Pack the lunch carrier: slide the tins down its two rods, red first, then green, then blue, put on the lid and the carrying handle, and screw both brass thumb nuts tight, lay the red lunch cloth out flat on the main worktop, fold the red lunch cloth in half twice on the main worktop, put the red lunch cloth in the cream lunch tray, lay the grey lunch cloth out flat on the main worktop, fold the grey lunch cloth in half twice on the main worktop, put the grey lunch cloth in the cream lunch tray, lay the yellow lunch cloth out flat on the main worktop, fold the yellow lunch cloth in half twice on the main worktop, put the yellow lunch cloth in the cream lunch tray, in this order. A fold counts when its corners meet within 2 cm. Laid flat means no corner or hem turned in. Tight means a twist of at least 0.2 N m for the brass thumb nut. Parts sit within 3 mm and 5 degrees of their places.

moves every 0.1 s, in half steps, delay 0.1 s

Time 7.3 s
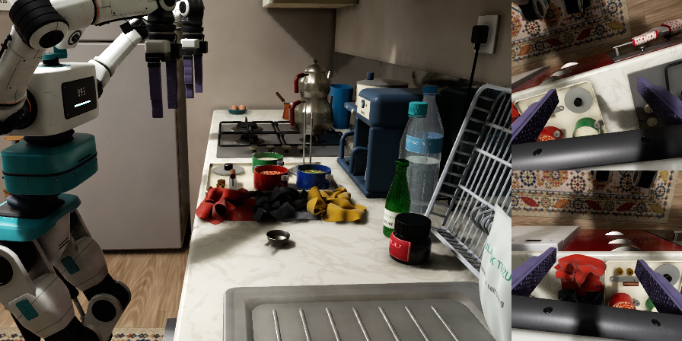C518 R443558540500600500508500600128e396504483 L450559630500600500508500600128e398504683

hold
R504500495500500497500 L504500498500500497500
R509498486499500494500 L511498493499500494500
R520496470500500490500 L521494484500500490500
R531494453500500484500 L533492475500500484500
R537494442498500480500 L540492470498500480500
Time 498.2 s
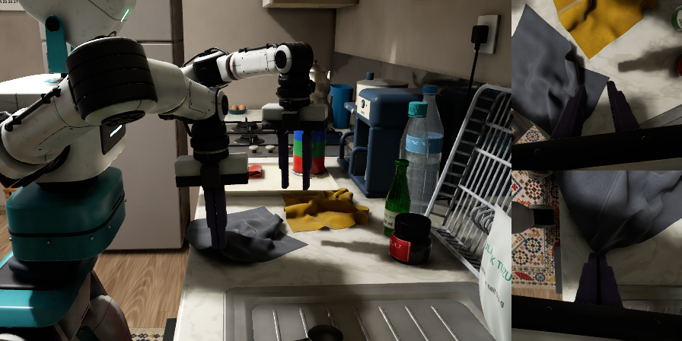C518 R483607451506600500600494497002e460522380 L522589483504600500595497469034e474532543

L505522481502526501500e501506473
L505524484500524503500
L505526484500524503500
L504528485500524503500
L504526488502524501500
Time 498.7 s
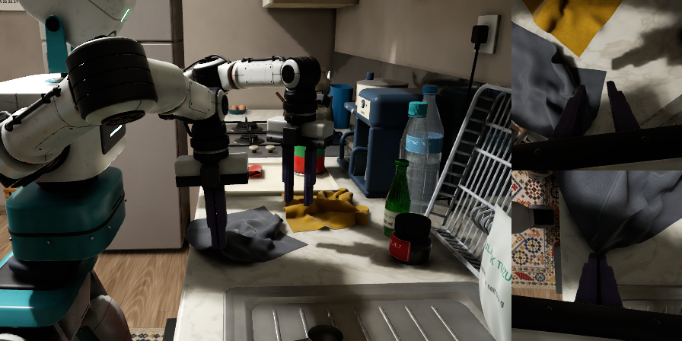C518 R483607451506600500600494497002e460522380 L523596478501600500585500447034e474536536

L502528491502524501500
L501530493500524503500
L502530494500524503500
L501532496502524501500
L501534498502516501500
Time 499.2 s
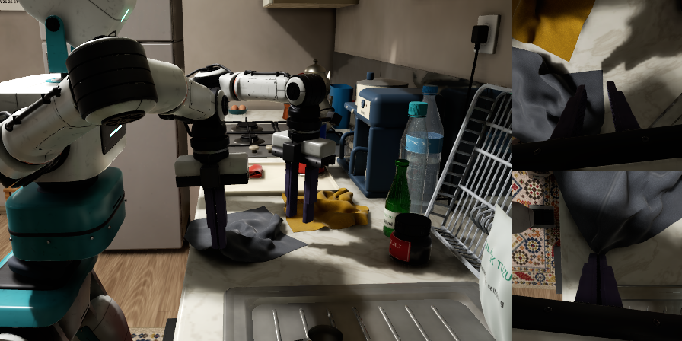C518 R483607451506600500600494497002e460522380 L524604476499600501570502429034e475541532

L500536500500510500500
L500542500500504500500
L500546500
L500540500
L500528500e502508501
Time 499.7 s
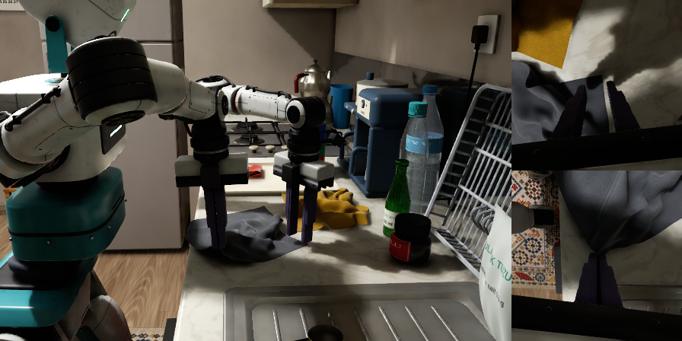C518 R483607451506600500600494497002e460522380 L524615476498600502565503424034e475547531

L502514501
hold
hold
L500500500
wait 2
L500502500
L500504500
L500508500
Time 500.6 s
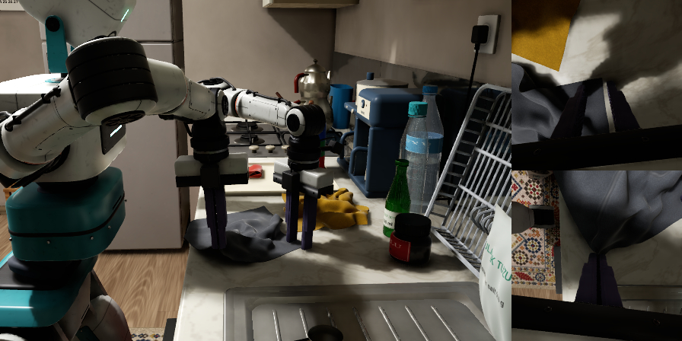C518 R483607451506600500600494497002e460522380 L524618476498600502565503424034e475548531

L500508500
L500510500
L500512500
L500512500500500500495
L500510500
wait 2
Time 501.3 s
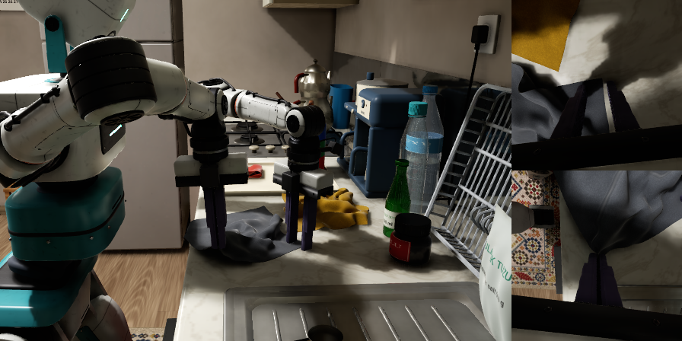C518 R483607451506600500600494497002e460522380 L524618476498600502565503424034e475549531

hold
hold
L501510498499500502493
hold
L501510498498502499500
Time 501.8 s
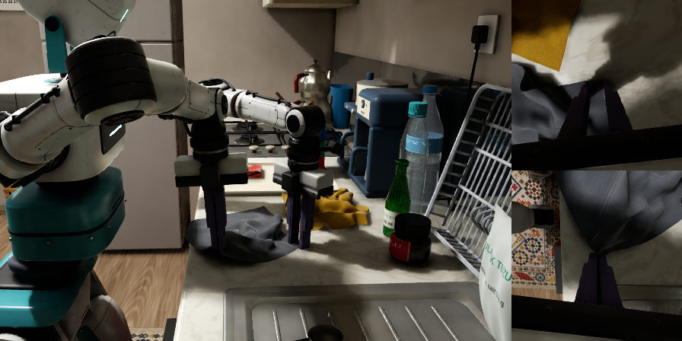C518 R483607451506600500600494497002e460522380 L524618476498600502565503424023e475549531

hold
L501510498498500499494
hold
hold
hold
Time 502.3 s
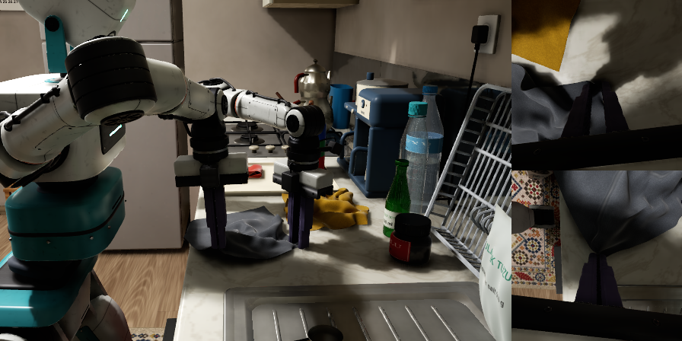C518 R483607451506600500600494497002e460522380 L524618476498600502565503424017e476549532

L501510498500500500495
hold
hold
L500508500
hold
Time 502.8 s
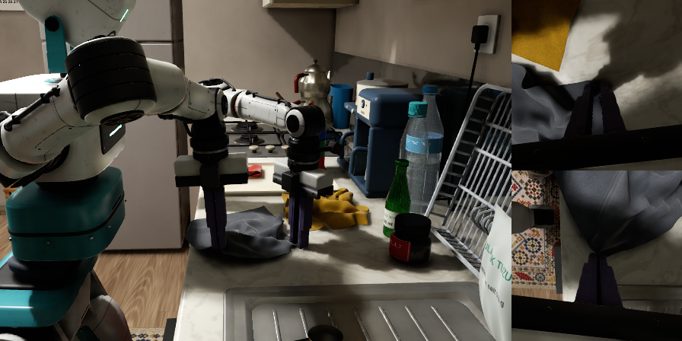C518 R483607451506600500600494497002e460522380 L524618476498600502565503424013e475549531

hold
L501510498499500502494
L501510498499500502494
L500510500500500500493
L498512499
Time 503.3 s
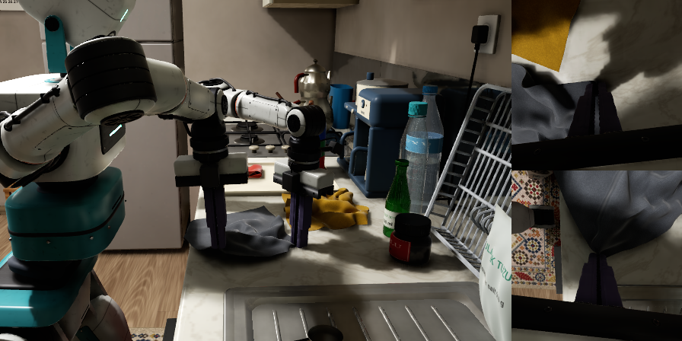C518 R483607451506600500600494497002e460522380 L524618476498600502565503424005e475549531

hold
hold
hold
L500502500500500500490
hold
hold
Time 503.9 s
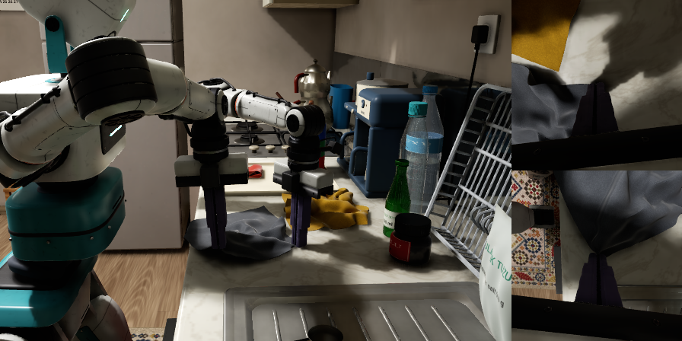C518 R483607451506600500600494497002e460522380 L524618476499600502565503424002e476549531

L500502500
L500502500500500500507
L500506500
L498510499
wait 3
L499510502499502502495
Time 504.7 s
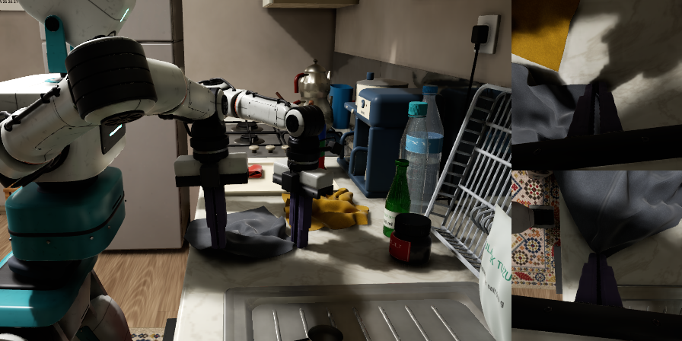C518 R483607451506600500600494497002e460522380 L524618476499600502565502424008e476549532

hold
hold
hold
L498510499502500501500
hold
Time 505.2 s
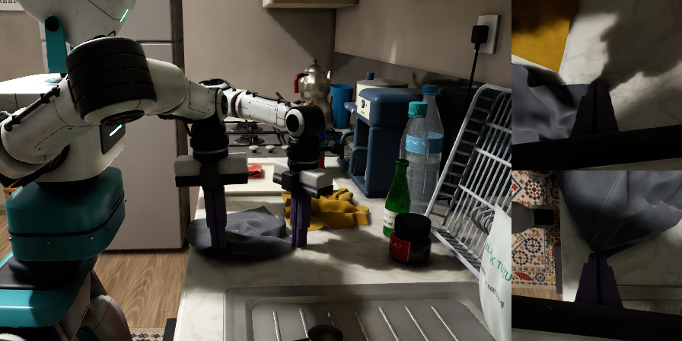C518 R483607451506600500600494497002e460522380 L524618476499600501565502424002e476549532

hold
hold
R501496498 L497502500500498500500
R500490497498498499500 L497490500498496499500
R498484496500494497500 L496474502497496500500
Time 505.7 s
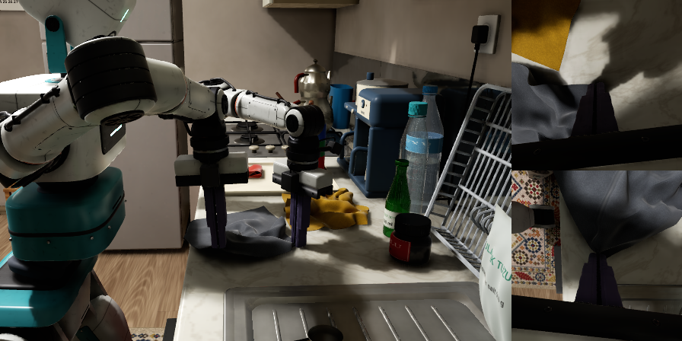C518 R483606450506600500600494497002e460522380 L523618476499600502566502425002e476549532

R494480495500492497500 L492462504497496500500
R493478492500492497500 L490460502498494496500
R495476493498492499500 L491460505498492496500
R494476495498490499500 L489460507499490494500
R492476494498488499500 L487462507498488493490e499470527
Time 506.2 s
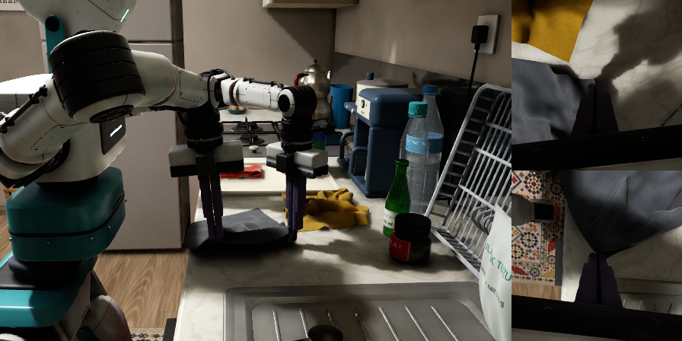C518 R482600449509600500600491505002e457520377 L521608477502600500570499429002e476544537

R491476492498488496500 L484462507499488492500e496468530
R488476493498488496500 L482464509499488492500e496472527
R488474493497486497500 L482464509498488493500e495474525
R491474492498488499500 L481464510498490493500
R489474491498488499500 L480464509499490492500
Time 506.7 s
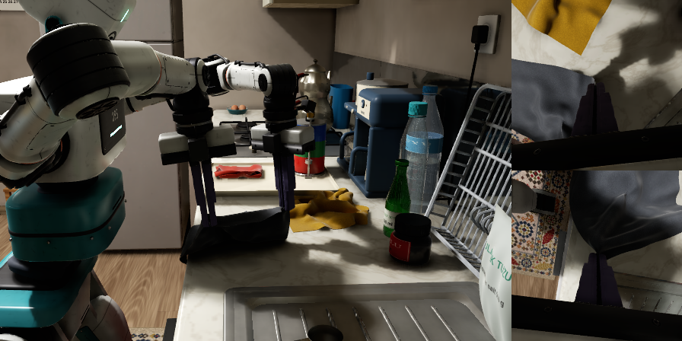C518 R479593447512599500598488517002e453518375 L517598479510599499577492437002e475536546

R486474491498486499500 L478466511501488493500
R486474491497486497500 L478466511501488493500
R488474493498488496500 L477466510499488492500
R486474491497488497500 L476466511499488492500
R486474491498488499500e480492489 L476468511501488493500
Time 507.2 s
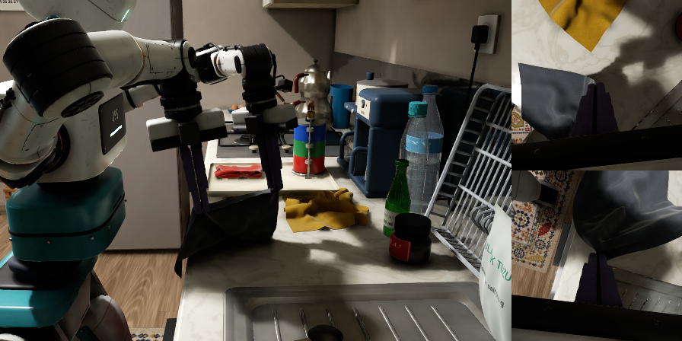C518 R476586445515599500595486529003e449518372 L510588482519598500583484446002e472529552

R488474490498488499500 L477470512501488493500
R488474490497486497500 L476470511499488492500
R488474490496486499500 L477470510499488494500
R488474490497486500500 L477470510500486497500e487472507
R489474488497484500500 L475470508499486502500
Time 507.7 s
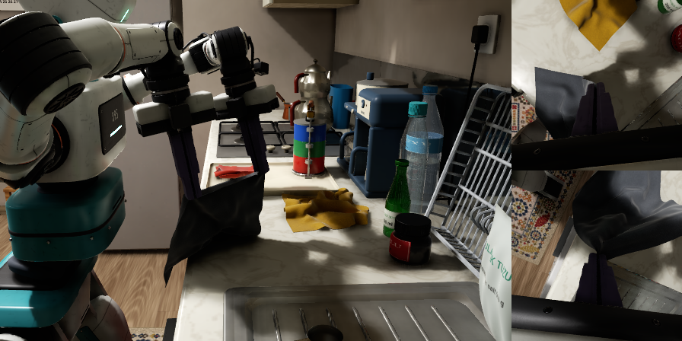C518 R473578443517599501590484540003e445516369 L503579484525597501587478455002e470523556

R489472488496484502500 L474468510499486502500
R489468488495484503500 L471468510497486503500
R489466488496484502500 L471466510497486503500
R489468488496484502500 L470468512499486504500
R487470487494482501500 L468468510499486504500
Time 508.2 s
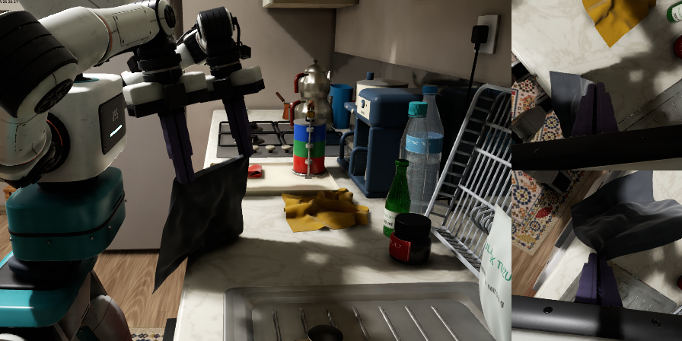C518 R470570440517599502583485554003e442516367 L495570486522597500592479467002e466517558

R490470487493482502500 L468470510500486503500
R490472487495484503500 L468474510500486503500
R489476486496484502500e488494498 L468476510499486504500
R487480487494484501500 L466480511499486504500
R490486487493484502500 L466486511500486503500
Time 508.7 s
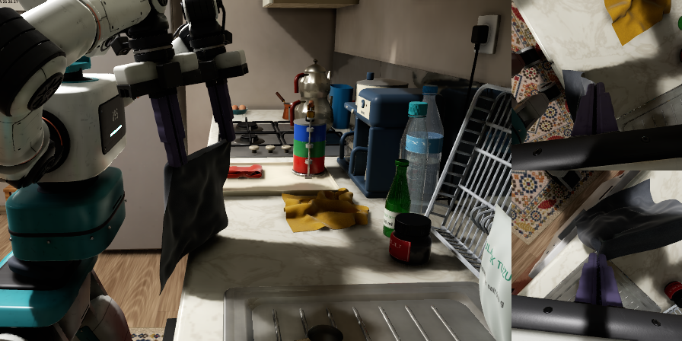C518 R467562438516599502573486567003e439516366 L485563487519598500596481479002e464513560

R490490487493484502500 L466490511500486503500e487484507
R490496487495486503500 L466496511501486506500e488486508
R490498487494488501500 L464498509501486508500
R492500488494488501500 L462500508501488508500
R492502488494488501500 L462502508501488508500
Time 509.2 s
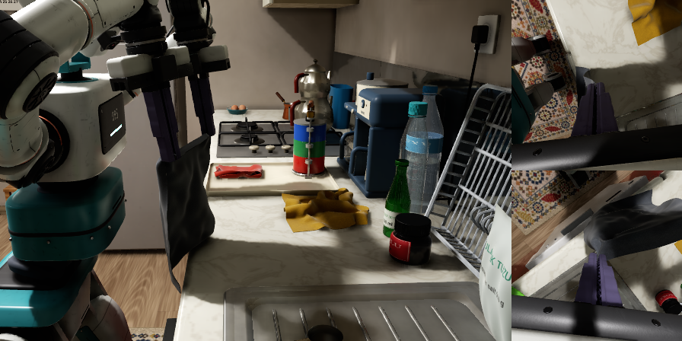C518 R465560436516599502563488577003e438516365 L475561488514599500599486492002e461509561

R492502488494490501500 L459500506501488508500
R492502488494490501500 L458500504502488510500
R492502488494490501500 L458502504502490510500
R493502489494490501500 L459502503502490510500
R495500491496492502500 L465500502501492508500e493490499
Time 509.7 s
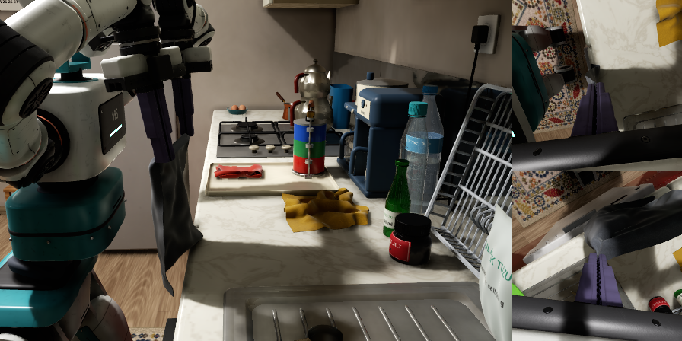C518 R463560435516599502555490583003e437517364 L463561487507600499600493502002e460508561

R496500492496496502500 L475500503502494507500
L486500504
hold
hold
hold
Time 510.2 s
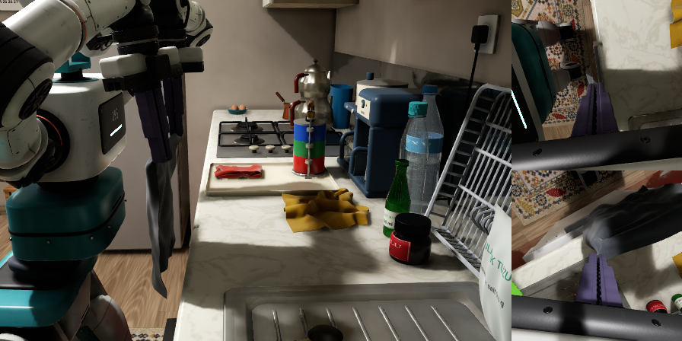C518 R462560434515599502552490585003e437518363 L459561487504600499600496506002e459507561

hold
L499502507
hold
hold
R501502493496500499500
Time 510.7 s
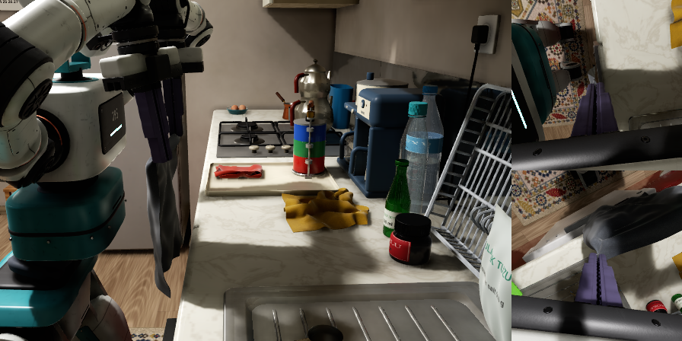C518 R462560434515599502552490585003e437518363 L459561487504600499600496506002e459507561

hold
hold
hold
hold
hold
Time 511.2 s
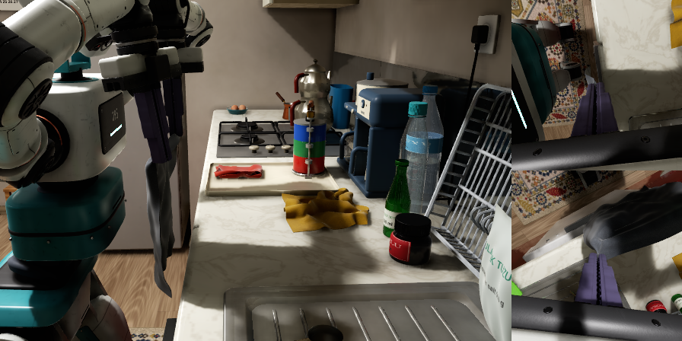C518 R462560434515599502552491585003e437518363 L459561487504600499600496506002e459507561

hold
hold
hold
hold
hold
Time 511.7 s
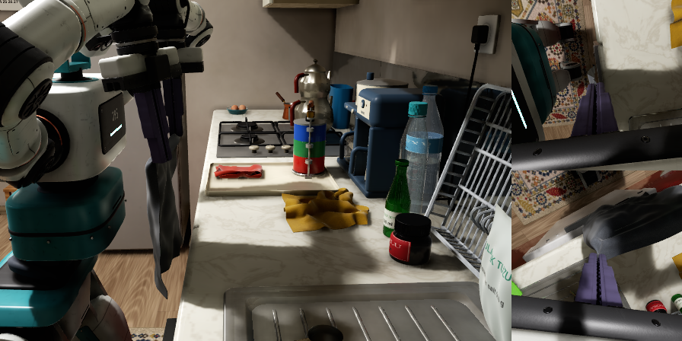C518 R462560434515599502552491585003e437518363 L459561487504600499600496506002e459507561

hold
hold
hold
hold
hold
